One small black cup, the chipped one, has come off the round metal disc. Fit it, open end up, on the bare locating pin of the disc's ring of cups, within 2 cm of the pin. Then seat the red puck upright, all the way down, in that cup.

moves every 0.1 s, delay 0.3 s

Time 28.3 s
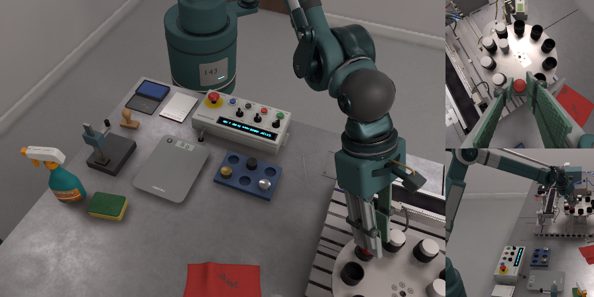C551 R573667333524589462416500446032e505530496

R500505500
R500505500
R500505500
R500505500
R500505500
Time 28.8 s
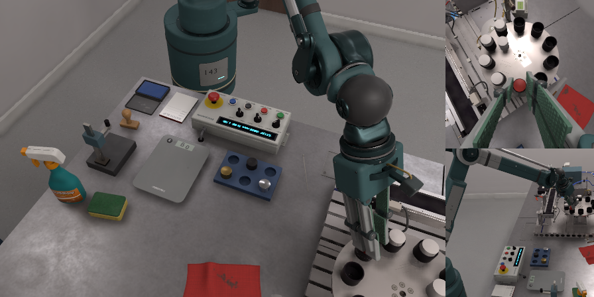C551 R573669333524589462416500446032e506530494

hold
hold
R500500500
hold
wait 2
R500500500500500500522
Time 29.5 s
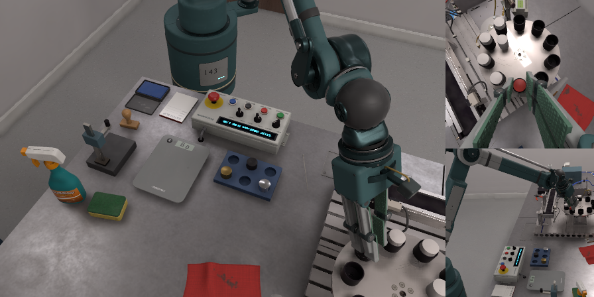C551 R573671333524589462416500446032e506531494

hold
hold
hold
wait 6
R500489500
R499477502
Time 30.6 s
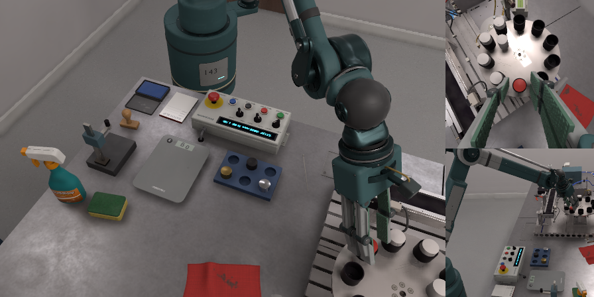C551 R573671333524589462416500446054e506531494

R494466509
R490462515
R487464522
R486472522
R488481518
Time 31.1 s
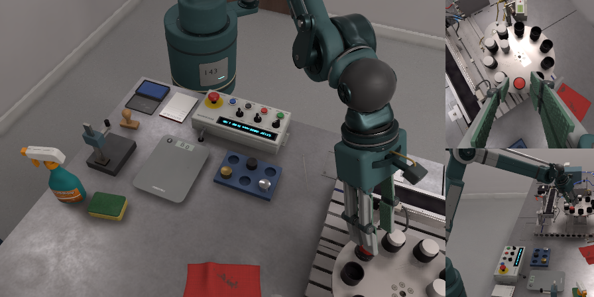C551 R571660335524590463416500446054e504528498

R493489511
R497496504
hold
hold
hold
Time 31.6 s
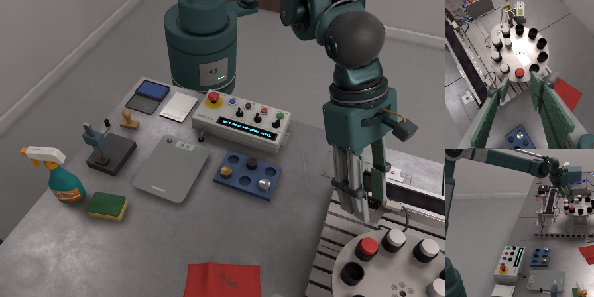C551 R565648344524589462416500446054e499520512

hold
hold
hold
hold
hold
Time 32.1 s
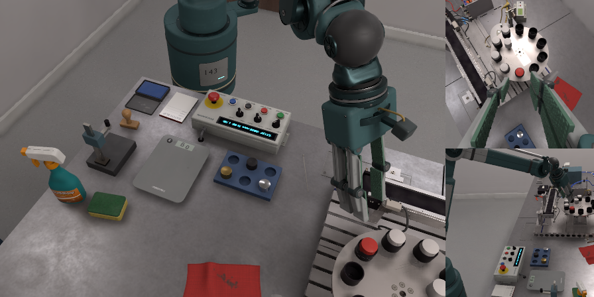C551 R565648344524589462416500446054e498520512

hold
hold
hold
hold
hold
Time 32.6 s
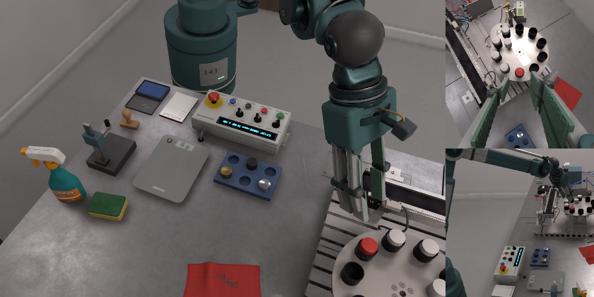C551 R565648344524589462416500446054e498520512

done
